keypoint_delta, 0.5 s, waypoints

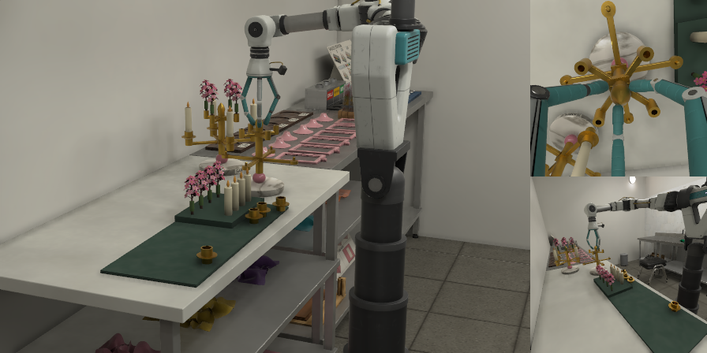R -16 508 2518, 0 100 0, -87 0 -50, 31, tips 0 -22 199, 19 11 199, -19 10 199. Base. Camera 728, 0 26 97, 100 0 0

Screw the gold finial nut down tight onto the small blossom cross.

R497499500447501529556501471t500498501i502501500m498502500 B500500500
